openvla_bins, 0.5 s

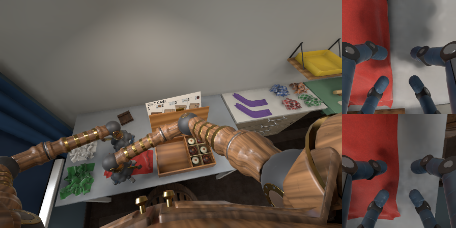R -284 389 876, 0 56 83, -64 64 -43, 60, tips 0 -40 179, 40 0 179, 0 40 179, -40 0 179. L -320 236 978, 0 56 83, -77 -53 36, 60, tips 0 40 179, 40 0 179, 0 -40 178, -39 0 179. Base. Camera 1010, 0 -56 -83

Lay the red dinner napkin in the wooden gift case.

125 132 135 128 128 128 80 128 128 128 128 128 128 128 128 128 128 128 128 136 134 134 128 128 128 78 128 128 128 128 128 128 128 128 128 128 128 128 128 128 128
